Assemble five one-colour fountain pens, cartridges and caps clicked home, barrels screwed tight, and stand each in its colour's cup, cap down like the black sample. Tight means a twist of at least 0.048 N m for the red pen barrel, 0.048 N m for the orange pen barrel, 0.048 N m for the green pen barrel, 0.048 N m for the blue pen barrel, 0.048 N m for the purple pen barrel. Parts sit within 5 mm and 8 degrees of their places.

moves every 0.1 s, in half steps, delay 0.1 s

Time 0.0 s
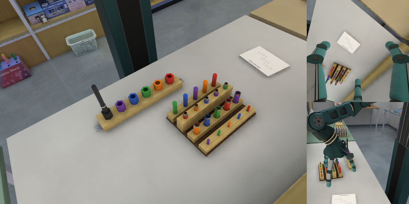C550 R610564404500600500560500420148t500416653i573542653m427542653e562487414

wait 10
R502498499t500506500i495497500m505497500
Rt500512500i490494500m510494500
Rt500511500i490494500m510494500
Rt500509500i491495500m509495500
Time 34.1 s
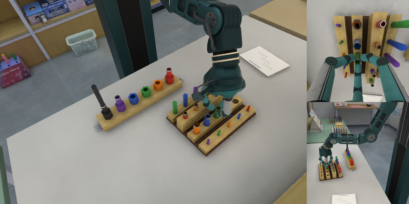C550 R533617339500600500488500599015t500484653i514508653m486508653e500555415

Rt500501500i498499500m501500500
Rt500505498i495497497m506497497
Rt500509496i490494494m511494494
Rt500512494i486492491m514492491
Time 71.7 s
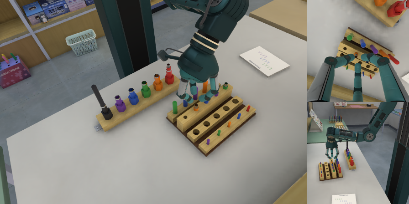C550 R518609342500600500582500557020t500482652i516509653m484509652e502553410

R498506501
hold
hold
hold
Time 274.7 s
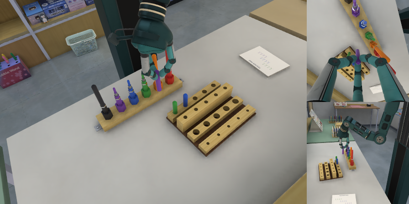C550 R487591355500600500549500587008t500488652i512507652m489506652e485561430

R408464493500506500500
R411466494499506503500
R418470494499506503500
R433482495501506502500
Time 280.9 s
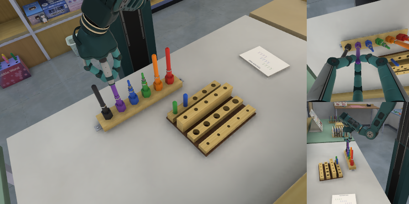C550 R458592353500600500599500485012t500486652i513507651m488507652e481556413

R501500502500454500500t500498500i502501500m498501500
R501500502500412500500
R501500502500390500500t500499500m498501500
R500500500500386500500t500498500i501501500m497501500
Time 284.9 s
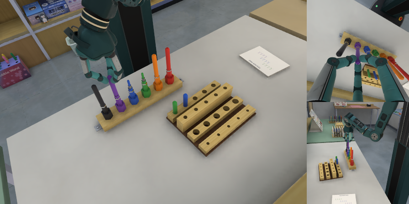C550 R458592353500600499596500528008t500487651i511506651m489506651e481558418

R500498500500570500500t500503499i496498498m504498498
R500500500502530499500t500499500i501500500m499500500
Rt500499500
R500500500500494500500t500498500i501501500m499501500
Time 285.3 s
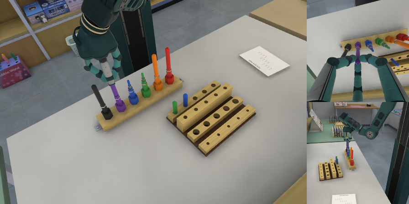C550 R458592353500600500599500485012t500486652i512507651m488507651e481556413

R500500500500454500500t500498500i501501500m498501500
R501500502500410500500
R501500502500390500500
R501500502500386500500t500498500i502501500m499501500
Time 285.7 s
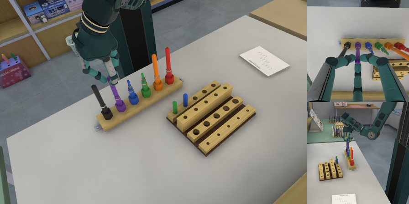C550 R458592353500600500596500528015t500484652i513508651m486508651e481559421

R498500501500386500500i503502501m498501501
R499498498497394499500t500501501i499500501m500500501
R499498498497430499500t500503501i497498501m502499501
R500500500497470499500t500504500m504498500
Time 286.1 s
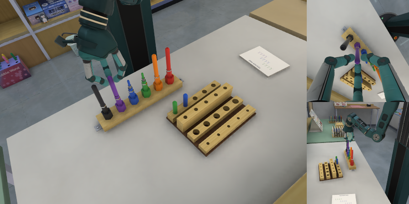C550 R458592353500600500549500587018t500483652i515508652m485509652e480560428

Rt500503499i495497498m505497498
R500500500500508500500t500501500i499499500m502499500
R500500500500546500500t500504499i495497498m504497498
R500500500500588500500t500508497i490494495m510494495
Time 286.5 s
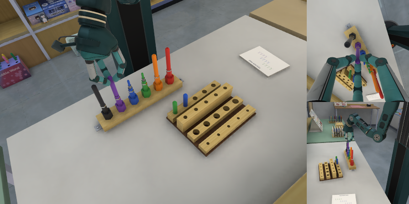C550 R458592353500600500548500588012t500485652i512507653m487507652e480560428

R500500500500610500500t500510495i487493493m512493493
R502500499500614500500t500507497i491495495m509495495
R501500497501614502500t500504497i494496496m506496496
R499498498501606502500t500503499i496498498m504498498
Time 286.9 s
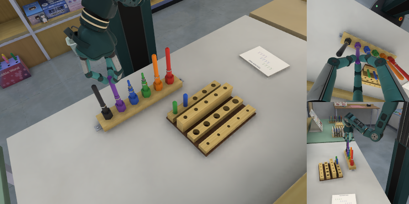C550 R459592353500600499596500528009t500487652i511506652m488507652e481558418

R500498500501570502500t500501499i498499499m501499499
R500498500502530499500t500500501i500500501m499500500
R500500500502508499500t500499500i501501500
Rt500498500i501501500m499501500
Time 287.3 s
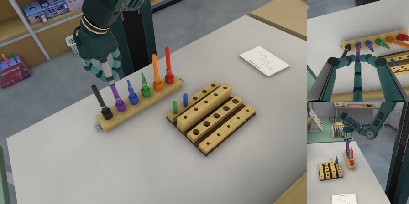C550 R458592353500600500599500485012t500486653i512507653m487508652e481556413

Rt500498499i502501499m498501500
Rt500497500i503502500m497502500
Rt500497500i504502500
R500500500500482500500
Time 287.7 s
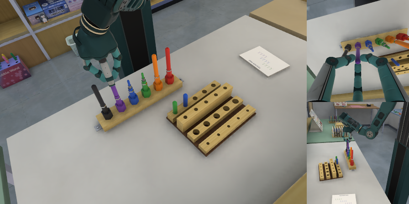C550 R458592353500600500599500485018t500483652i514508652m485509652e481556413

R500500500500440500500
R501500502500404500500
R499498503500390500500
R499498503499386498500
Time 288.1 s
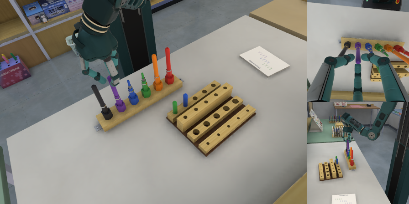C550 R458592353500600501594500534021t500481652i516509652m484509652e481559421

R500500500499386498500
R499500498497404499500t500504500i496498500m503498500
R499500498498444501500t500505500m504498500
R500500500498478501500i496498500
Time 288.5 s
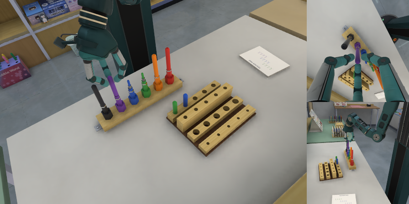C550 R458592353500600500547500588018t500483652i515509653m485509652e480560428

Rt500503499i496498498m504498498
R501500502499516498500t500508496i489494494m510494494
R499500503500560500500t500513493i484490490m516491490
R500500500500598500500i484490490m516491490
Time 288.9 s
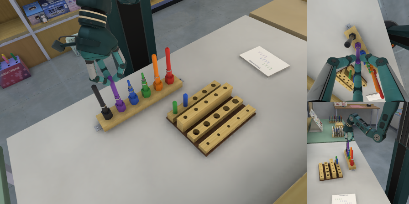C550 R458592353500600500551500586010t500487651i511507651m488507651e480560427

R501500497500612500500t500512494i484491490m516491491
R501500497500614500500
R499500498501614502500
R500498500501598502500t500508497i490494495m510494495
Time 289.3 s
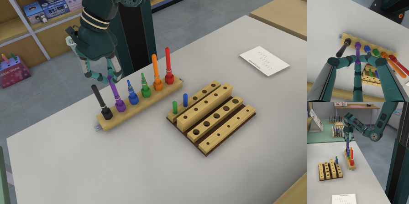C550 R458592353500600499598500522008t500488651i511506651m489506651e481558417

R500498500502558499500t500501499i498499499m502499499
R500498500502522499500t500499500i501500500m499500500
Rt500499500i501501500m499501500
R501500502500482500500t500498499i501501499m499501499
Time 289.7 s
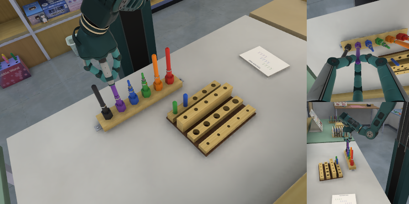C550 R458592353500600500599500485012t500486652i512507652m487507652e481556413

R501500502500440500500i502501499m498501499
R500500500500404500500
R500500500500388500500t500499500
R501500502500386500500t500498501i502501501m499501501
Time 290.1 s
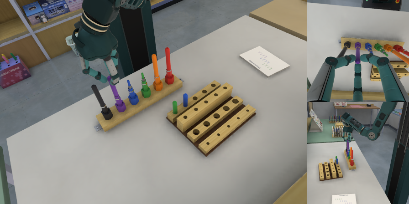C550 R458592353500600500594500533016t500484651i514508651m486508651e481559421

R498500501498386501500t500497501m499501501
R497500499497404499500t500501501i499499501m501499501
R499500498497444499500t500503501i497499501m502499501
R500500500499478498500m503498501
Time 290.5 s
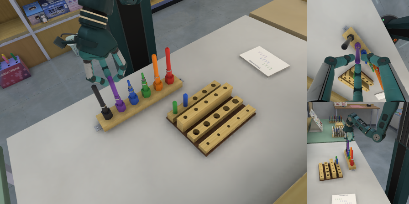C550 R458592353500600500547500588017t500483652i515509652m485509652e480560428

R501500502500494500500t500501499i498499499m502499499
R501500502500518500500t500506497i492495496m508495496
R501500502500562500500t500511495i487492492m513492492
R500500500500596500500t500514494i483490490m517490490
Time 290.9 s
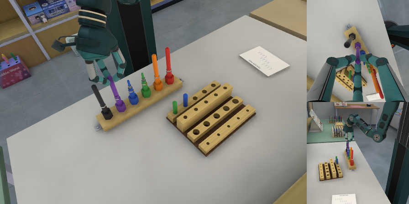C550 R458592353500600500552500585010t500487651i511507651m488507651e480560427

R501500497500610500500t500513494i483490490m517490490
R501500497500614500500
R501500497501614502500t500511494i485491491m515491491
R499498498501598502500t500507497i491495495m509495495
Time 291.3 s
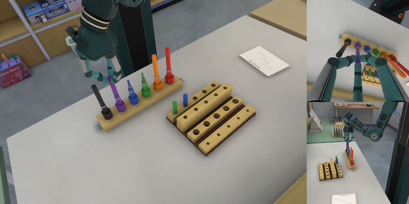C550 R458592353500600499598500522008t500488651i511506651m489506651e481558417

R500498500501558502500t500501499i498499499m502499499
R500500500502522499500t500499500i501500500m499500500
Rt500499500i501501500m499501500
R501500502500482500500t500498500i501501500m499501500
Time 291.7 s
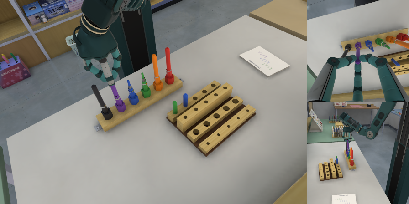C550 R458592353500600500599500485012t500486652i512507652m487507652e481556413

R501500502500440500500t500498500i502501500m498501500
R500500500500404500500t500498499
R500500500500388500500t500498500i502501500
R501500502500386500500t500498500i502501500m498501500
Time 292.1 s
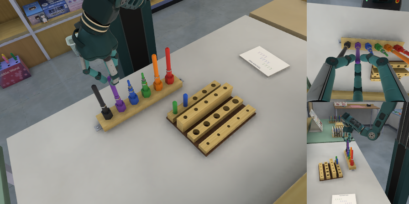C550 R458592353500600500594500533016t500484651i514508652m486508652e481559421

R498500501499386498500t500498501i502501500
R497500499497402499500t500503501i497498501m503498501
R499498498497442499500i497498501m503498501
R500500500498478501500t500504500
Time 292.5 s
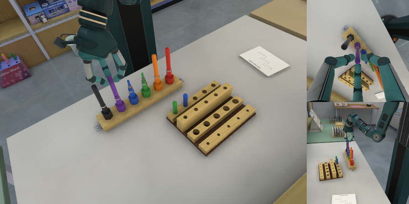C550 R458592353500600500547500588016t500484652i514508653m486508653e479560428

Rt500504498i495497497m505497497
Rt500501500i499499500m501499500
Rm501499500
Rt500501500i498499499m502499499
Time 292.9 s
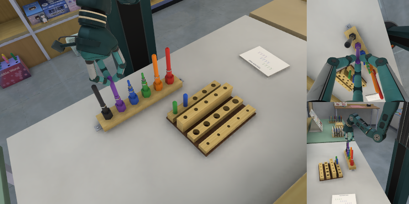C550 R458592353500600500543500590012t500486652i512507653m487507653e480561428

R500500500500518500500t500505498i493496496m507496496
R500500500502560499500t500505497m507496496
R502500499502596499500t500504498i495497497m505497497
R502500499500610500500
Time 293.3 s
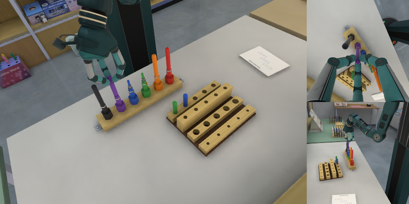C550 R458592353500600500567499575010t500487652i511507652m488507652e480560425

R502500499498614501500t500505498i494496497m507496497
R500498500501614502500t500506497i492495496m508495496
R499498498501598502500t500504499i495497498m505497498
R499498498500558500500t500501500i499500500m501500500
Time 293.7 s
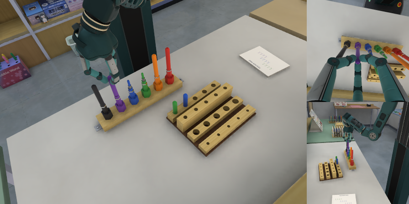C550 R458592353500600500600500502010t500487652i511506652m489507652e481557415

R500500500500522500500t500499500i501500500m499501500
Rt500498500i501501500m498501500
R501500502502482499500t500497499i502501499m498501499
R502500499502440499500t500497500i503501500m498501500
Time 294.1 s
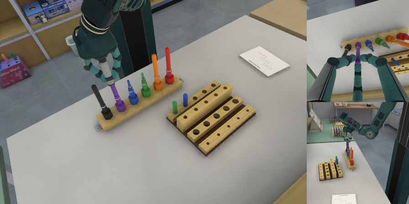C550 R458592353500600499599500486014t500485652i513507652m487508652e481556414

R500500500500404500500t500497500m498501500
R500500500500388500500i503501500m498501500
R499500503498386501500i502501500m498501500
R498500501497386499500t500499500
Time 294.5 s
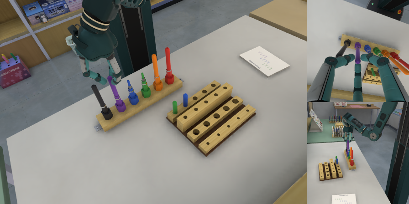C550 R458592353500600501585499552019t500482652i515509652m485509652e481560424

R500500500497402499500t500504500i497498500m504498500
R499498498497444499500m504498500
R499500498500478500500t500504500m504498500
R500500500500494500500t500503499i497498499m503498499
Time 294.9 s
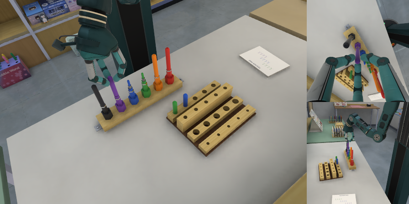C550 R458592353500600500544500590014t500485652i513508652m487508652e479560428

R501500502500516500500t500508497i490494495m510494495
R501500502500562500500t500509496i489494494m511494494
R500500500500598500500
R501500497500612500500m510494494
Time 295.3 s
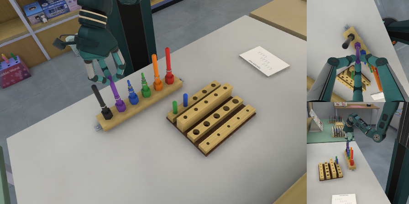C550 R458592354500600500567500575010t500487652i511507651m489507652e480560425

R501500497500614500500t500508496i490494494m511494494
R501500497500614500500i489494494
R500498500501596502500t500505497i493496496m507496496
R500498500501556502500t500501500i499499500m501499500
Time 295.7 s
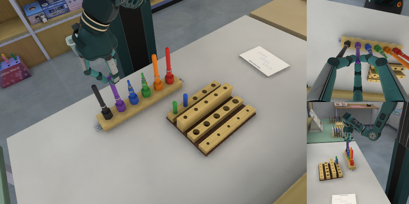C550 R458592353500600499600500502009t500487652i511507651m489506652e481557415

R500500500500522500500t500499500i501500500m499500500
Rt500498500i501501500m499501500
R501500502502484499500t500498500i502501500m498501500
R500500500502440499500t500498500i502501500m498501500
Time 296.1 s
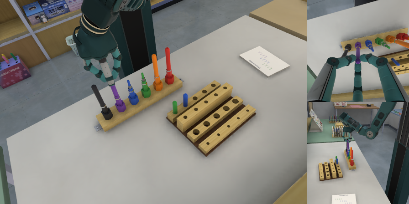C550 R458592353500600499599500486013t500485652i513507652m487507652e481556414

R500500500500402500500t500498500i502501500
R500500500500388500500t500498500i502501500m498501500
R501500502498386501500t500498500m498501500
R499500503497386499500t500498500m498501500
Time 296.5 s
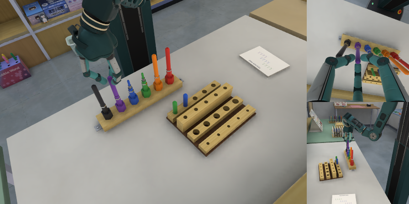C550 R458592353500600501585499552018t500482652i515509652m485509652e481560424

R500498500497402499500t500504500i497498500m503498500
R499498498497442499500i497498500
R499500498498478501500
R500502500500496500500t500502499i497498499m504498498
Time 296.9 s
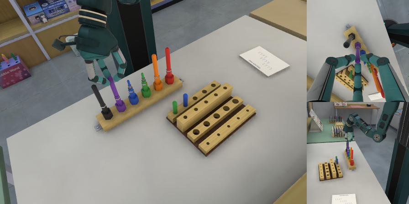C550 R458592353500600500543500590014t500485652i513508652m487508652e480561428

R500500500500518500500t500507496i491495495m510494494
R501500502500560500500t500512493i484491490m516491490
R501500502500596500500t500513493i483490489m517490489
R499500498500612500500i484491490m516491490
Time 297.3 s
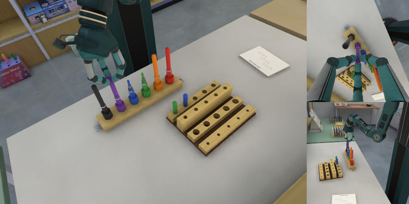C550 R458592354500600500566500575009t500487651i511507651m489506651e480560426

R501500497500614500500
R501498497500614500500
R499498498501598502500t500507497i490494495m510494495
R500498500501558502500t500501499i498499499m502499499
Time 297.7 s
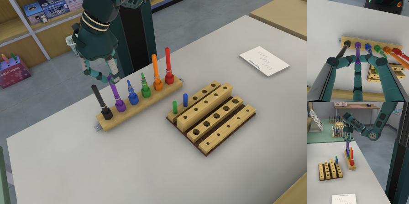C550 R458592353500600499600500502009t500487651i511506651m489506651e481557415

R500500500502522499500t500499500i501500500m499500500
Rt500499500i501501500m499501500
Rt500498500i502501500m498501500
hold
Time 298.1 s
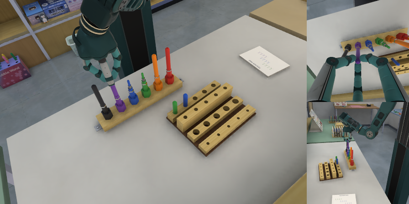C550 R458592353500600500599500485013t500485651i513507651m487507652e481556413

hold
R500500500500492500500t500499500i501501500m499501500
R501500502500454500500t500498501i502501501m498501501
R501500502500412500500t500498501i502501501m498501501
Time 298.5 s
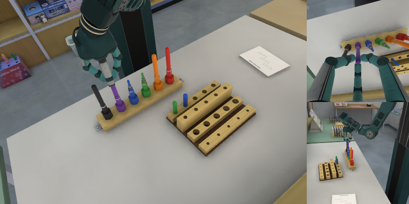C550 R458592353500600500600500491016t500484651i514508651m486508652e481557415

R501500502500390500500t500498501i502501501m498501501
R501498502498386501500
R500498500497386499500t500499500
R499500498497394499500t500502500i498499500m502499500
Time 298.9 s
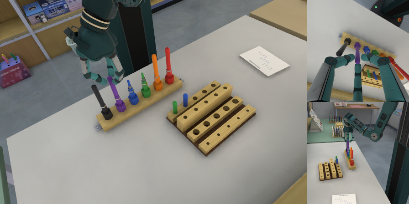C550 R459592353500600501576500564020t500482652i516509652m484509652e480560426

R499500498497430499500t500505500i496498500m504498500
R500500500498470501500
R500500500500492500500t500502499i497498498m504498498
R500500500500506500500t500507497i490494495m510494495
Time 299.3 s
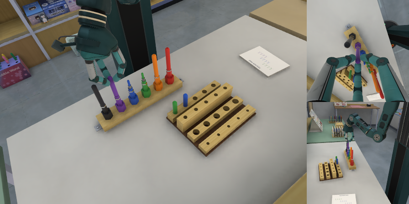C550 R458592353500600500543501590013t500486652i513508652m487508653e480561428

R500500500500548500500t500512494i485491491m516491491
R501500502500590500500t500514493i483490490m517490489
R500500500500610500500
R499500498500612500500t500512494i485491491m516491491
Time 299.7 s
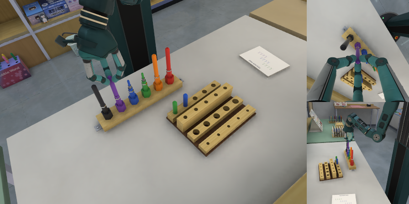C550 R458592353500600500577500564009t500487651i511506651m489506651e481560424

R501498497500614500500m515491491
R502498499500606500500t500509496i489493494m511493494
R499498498501570502500t500503499i496498498m504498498
R500500500503530501500t500499500i501500500m499500500
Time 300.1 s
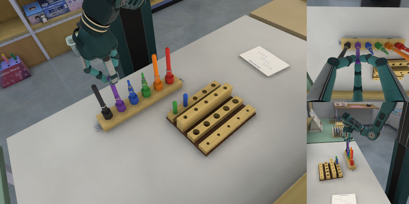C550 R458592353500600499600500492009t500487652i511506651m489506652e481556414

R500500500502508499500t500499500
R501500502500494500500t500498499i501501499m499501499
R500500500500454500500t500498499i502501499m498501499
R500500500500410500500i502501500
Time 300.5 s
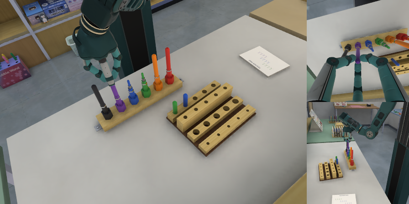C550 R458592353500600500600500490013t500485651i513507651m487507652e481557415

R500500500500390500500t500499500
R499500503500386500500t500498501m498501501
R499500503499386498500t500498501i502501501m498501501
R500498500497394499500t500500501i500500501m500500501
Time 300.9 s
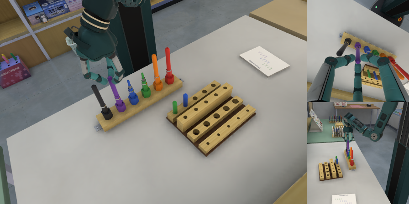C550 R458592353500600501577499564017t500483652i514508651m485509651e480560426

R499498498497430499500t500504501i498499501m503498501
R499500498497470499500i497498501
R500500500500492500500t500502499i498499499m502499499
R501500502500506500500t500507497i491495496m509495496
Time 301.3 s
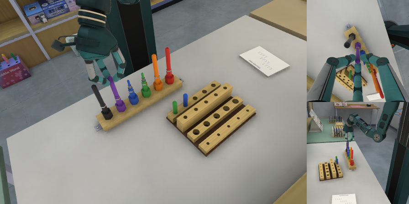C550 R458592353500600500543500590013t500486653i513508653m487508653e479561428

R500500500500546500500t500511495i486492492m514492492
R500502500500588500500t500512494i485491491m516491491
R502500499500610500500i486492492m514492492
R502500499500614500500t500509495i488493493m512493493
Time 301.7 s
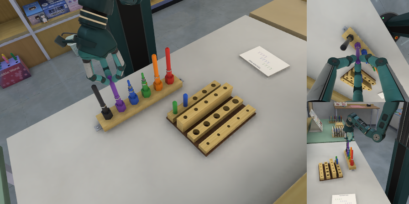C550 R458592353500600500576500565009t500488652i511506651m489506652e481560424

R501500497501614502500t500508496i489493494
R499498498501606502500t500506498i492495496m508495496
R499498498501570502500t500502499i497498499m503498499
R500498500500530500500t500500499i501500500m499500500
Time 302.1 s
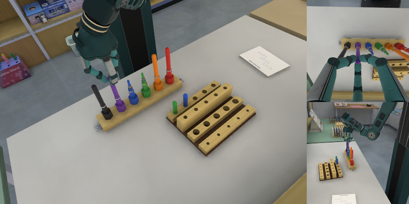C550 R458592353500600499600500492010t500487652i511507652m489507652e481556414

R501500502502508499500t500499500
R501500502502494499500t500499499i501501499m499501499
R500500500500454500500t500498500i502501500m498501500
R500500500500412500500t500497500i503502500m498501500
